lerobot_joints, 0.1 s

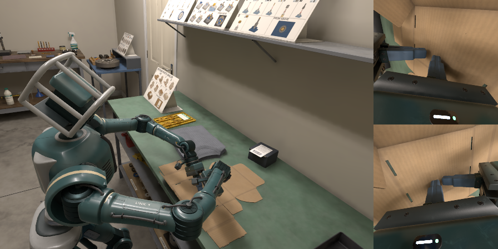R joints 88 33 -95 80 110 -69 33, 521 -88 30, -7 42 -91, -15 89 42, 0. L joints 77 24 -87 84 -83 48 -120, 521 -48 17, 10 -65 -75, -10 74 -66, 0. Torso joints 350. Base. Camera 137 -808 781, 33 83 -45, 94 -35 4
{"right_j1.pos": 87.9, "right_j2.pos": 32.7, "right_j3.pos": -95.3, "right_j4.pos": 80.0, "right_j5.pos": 110.4, "right_j6.pos": -69.0, "right_j7.pos": 32.7, "right_grip.pos": 0, "left_j1.pos": 76.6, "left_j2.pos": 24.0, "left_j3.pos": -87.4, "left_j4.pos": 83.6, "left_j5.pos": -82.9, "left_j6.pos": 47.9, "left_j7.pos": -120.4, "left_grip.pos": 0, "t1.pos": 349.9, "forward.pos": 0.0, "left.pos": 0.0, "turn_left.pos": 0.0}

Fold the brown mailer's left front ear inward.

{"right_j1.pos": 87.9, "right_j2.pos": 32.7, "right_j3.pos": -95.4, "right_j4.pos": 80.2, "right_j5.pos": 110.2, "right_j6.pos": -68.8, "right_j7.pos": 32.9, "right_grip.pos": 0, "left_j1.pos": 76.2, "left_j2.pos": 23.7, "left_j3.pos": -88.0, "left_j4.pos": 83.1, "left_j5.pos": -82.9, "left_j6.pos": 48.5, "left_j7.pos": -120.5, "left_grip.pos": 0, "t1.pos": 349.3, "forward.pos": 0.0, "left.pos": 0.1, "turn_left.pos": 0.0}
